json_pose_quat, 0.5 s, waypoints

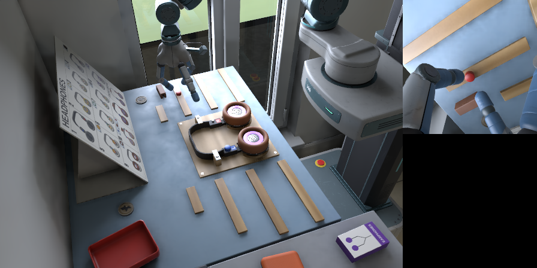R 523 -254 49, -1 0 -100, 97 24 -1, 31, tips 0 -25 158, 124 0 138, 0 25 158, -124 0 139. Camera 716 716 768, -19 -69 -70, -95 31 -5
{"arm": {"position": [0.523, -0.254, 0.049], "rotation": [0.002, -0.616, -0.788, 0.002], "gripper": 0.031, "thumb": [0.000, -0.025, 0.158], "index": [0.124, 0.000, 0.138], "middle": [0.000, 0.025, 0.158], "ring": [-0.124, 0.000, 0.139]}}

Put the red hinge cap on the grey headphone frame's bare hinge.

{"arm": {"position": [0.523, -0.254, 0.016], "rotation": [0.001, -0.617, -0.787, 0.003], "thumb": [0.000, -0.024, 0.157], "middle": [0.000, 0.025, 0.157], "ring": [-0.123, 0.000, 0.139]}}
